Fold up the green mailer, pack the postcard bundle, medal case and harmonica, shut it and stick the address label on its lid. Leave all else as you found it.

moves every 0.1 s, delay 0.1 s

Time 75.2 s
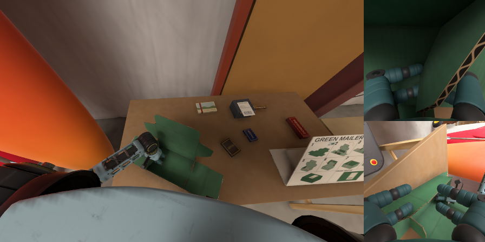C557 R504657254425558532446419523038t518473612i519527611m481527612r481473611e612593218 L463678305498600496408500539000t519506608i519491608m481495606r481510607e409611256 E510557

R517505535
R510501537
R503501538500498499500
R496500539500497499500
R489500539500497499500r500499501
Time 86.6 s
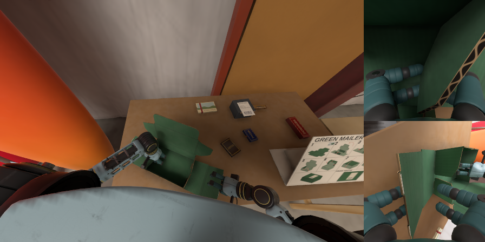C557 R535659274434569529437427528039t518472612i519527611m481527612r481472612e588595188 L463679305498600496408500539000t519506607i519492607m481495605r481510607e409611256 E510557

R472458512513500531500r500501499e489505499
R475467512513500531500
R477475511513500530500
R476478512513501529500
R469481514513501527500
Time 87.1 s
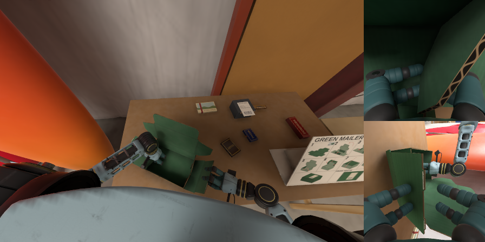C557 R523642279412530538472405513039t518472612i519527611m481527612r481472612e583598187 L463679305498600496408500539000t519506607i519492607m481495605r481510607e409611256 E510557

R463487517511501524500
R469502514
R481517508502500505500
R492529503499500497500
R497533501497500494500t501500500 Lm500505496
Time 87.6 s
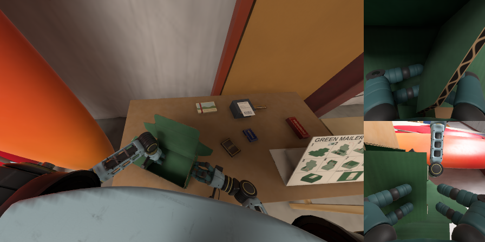C557 R511638284409498541502400499038t518473612i519527611m481527612r481473612e571607193 L463679305498600496408500539000t519506607i519492607m481495605r481510607e410611256 E510557

R498537500496500490500
R498537501494500487500
R496530501491499481500t500498501
R495519502489499476500
R494510502489500474500
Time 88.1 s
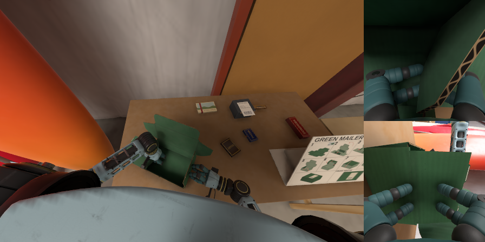C557 R510654285409514540487401506037t519474611i519527611m481527611r481473611e571609197 L463679305498600496408500539000t519506607i519492607m481495605r481510607e409611256 E510557

R493506503488500472500e513498501
R492506503486500467500m500501501e497504504
R491507504483500461500i500501501e477511510
R493509505482501456500e461517518
R496510506481501454500e452521529
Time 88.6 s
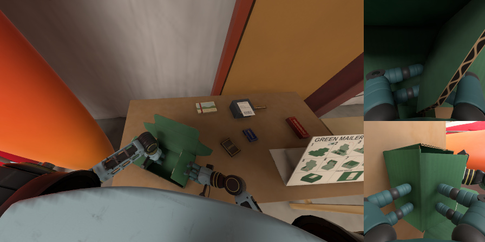C557 R507658285425559531446419523039t519472612i519527611m481527611r481473611e573609198 L463679305498600496408500539000t519506607i519492607m481495605r481510607e409611256 E510557

R498510505481502455500
R499509504482502458500m500501501r500499501
R500510502483501460500m500501501
R501514501484500463500
R501522500488500473500
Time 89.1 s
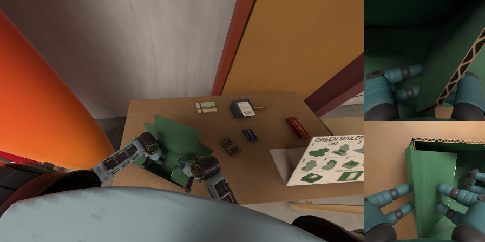C557 R507664286476597510412474539039t519472612i519528612m481528612r481472612e555617212 L463679305498600496408500539000t519506607i519492607m481495605r481510607e410611256 E510557

R501528500i500499500
R501524500
hold
Rt499500500
hold
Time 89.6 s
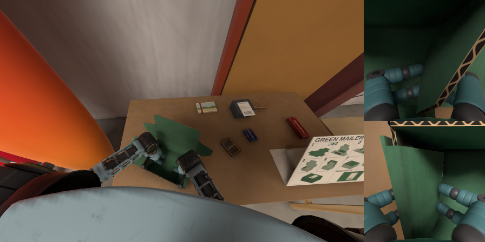C557 R508673285500600500408500540039t519472612i519527612m481528612r481472612e549618222 L463679305498600496408500539000t519506607i519492607m481495605r481510607e410611256 E510557

hold
R502505499t500503497r500503497
R503509499
R504510498t500501499
R504508498t500499502r500504499
R504505498t500498502r500504499
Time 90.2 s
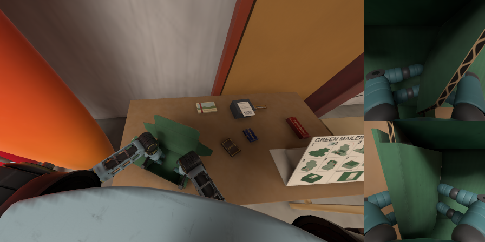C557 R508675285500600500408500540036t518475609i519527612m481528613r481475610e550618221 L463679305498600496408500539000t519506607i519492607m481495605r481510607e410611256 E510557

R504502498i500501500r500505500 Lt500496499m500505495
R504501498r500505500
R504500498r500505500
Rr500505500
R503499499r500505500
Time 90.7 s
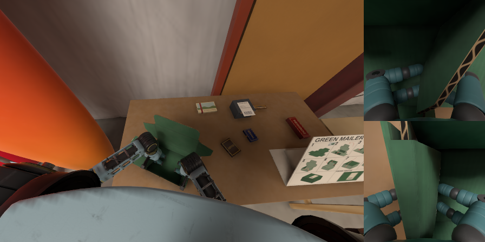C557 R510676284500600500408500540039t518473611i519528612m481529613r481481609e551618220 L463679305498600496408500539000t518506607i519492607m481495605r481510607e410611256 E510557

R503499499r500505500
Rr500505500
Rr500505500
R501499499t500503499i500496499m500496499r500503498
Rt500508496i500487494m500487494r500509492
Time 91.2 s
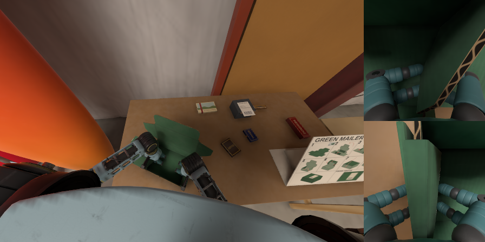C557 R511676284500600500408500540039t518473611i519528612m481529613r481487610e552618220 L463679305498600496408500539000t518506607i519492607m481495605r481510607e410611256 E510557

Rt500513493i500480489m500480489r500514487
Ri500479488m500479488r500515487
Ri500483490m500483490
R500499500t500502498i500489493m500489493r500513489
Rt500501499i500492495m500492495
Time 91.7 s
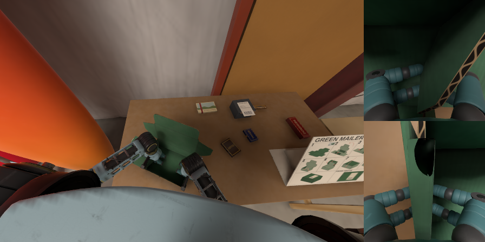C557 R511676284500600500409500541015t518485606i519516608m481516608r481490607e552618220 L463679305498600496408500539000t518506607i519492607m481495605r481510607e410611256 E510557

Rm500493496
hold
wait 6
R500498500
R500497500
R500497500
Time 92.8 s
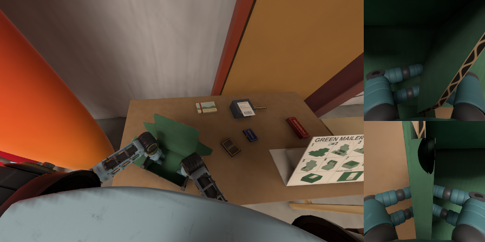C557 R511676284500600500409500541013t518485606i519514608m481514608r481490608e552618220 L463679305498600496408500539000t518506607i519492607m481495605r481510607e410611256 E510557

hold
hold
Ri500495496
hold
hold
Rr500512489
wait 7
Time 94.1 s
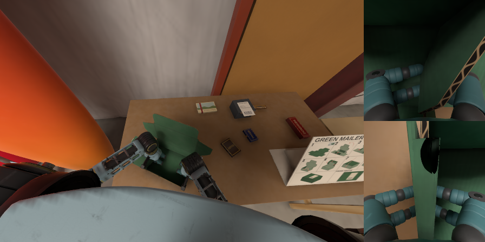C557 R511675284500600500409500541013t518485606i519514607m481514608r481490608e552618220 L463679305498600496408500539000t518506607i519492607m481495605r481510607e410611256 E510557

Rm500495496
hold
hold
hold
hold
hold
hold
hold
hold
Lt500495497i500509492
hold
R499499500
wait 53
R499500499499499500500
R496504494494499503500t500500499i500497497m500497496r500509491
R493508489488499505500t500496501i500502500m500502499r500500497
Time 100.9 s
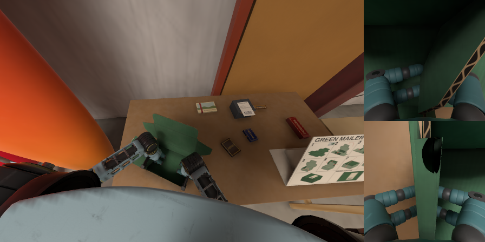C557 R511675284500600500409500541012t518485606i519513607m481513608r481491607e552618220 L463679305498600496408500539000t518506607i519492607m481495605r481510607e410611256 E510557

R494509489488499502500t500493502i500508501m500508501r500490501
R497507493491499498500t500493503i500509502m500509502r500487502
R500508495493499494500t500495502i500508502m500508502r500486503 L501503499
R501509497494498492500i500504501r500492502
R500510497494498492500m500502500r500497500
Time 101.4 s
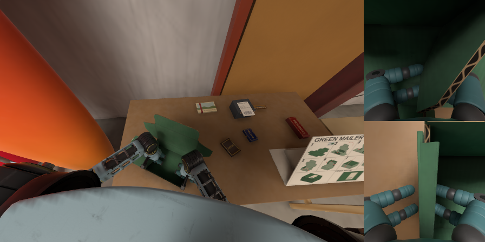C557 R510676281498599488409503541028t518478609i519521609m481521609r481480609e549619222 L463679305498600496408500539000t518506607i519492607m481496605r481511607e409611256 E510557

R500511497495498492500
hold
hold
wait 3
L498500499t500498499i500505496m500502498r500499501
L496497499499501500500t500500499i500500499m500500499r500500499
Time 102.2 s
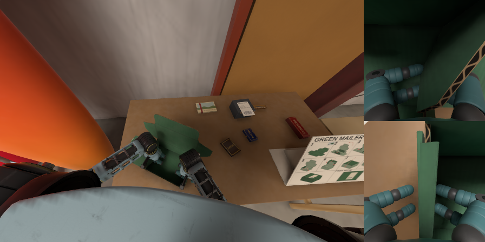C557 R511676281503599487409509540030t518477609i519523609m481523609r481477609e548619224 L463679305498600496408500539000t518506607i519492607m481496605r481511607e409611256 E510557

L494494500t500502500i500498500m500498500r500502500
L493492501t500504500i500496500m500496500r500504500
L492491503t500510500i500490500m500488501r500511501
L491491504t500519503i500482503m500480505r500519507
L490491505t500517504i500486504m500482506r500516508
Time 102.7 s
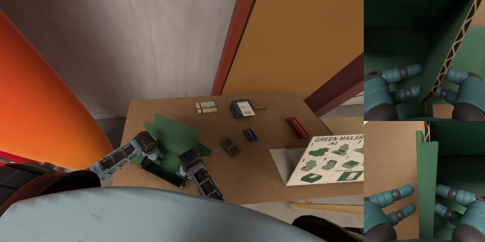C557 R510676281504599487409509540030t518477609i519523609m481523609r481477609e548619224 L461676305498600495408500540008t518511608i519487608m481491606r481515607e407610256 E510557

L490488505500500499500t500510503i500491503r500507503
L491479505500500496500
L492468505500500491500
L491456505498500485500
L490449506496500482500e477481494
